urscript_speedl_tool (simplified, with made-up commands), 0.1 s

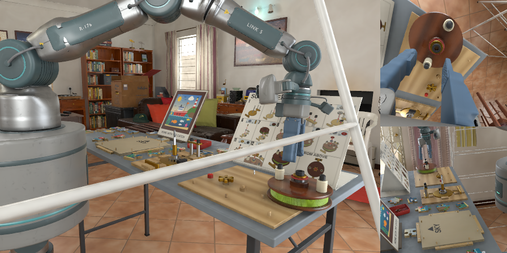R 257 189 684, -6 100 -6, -57 -8 -82, 57. Base. Camera 1111, 0 16 99, 100 -1 0

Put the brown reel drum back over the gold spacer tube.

speedl(in_tool([0.057, 0.020, 0.009, 0.00, 0.00, 0.00]), a=5)
rq_move(94)
set_base([0.000, 0.000, 0.00])
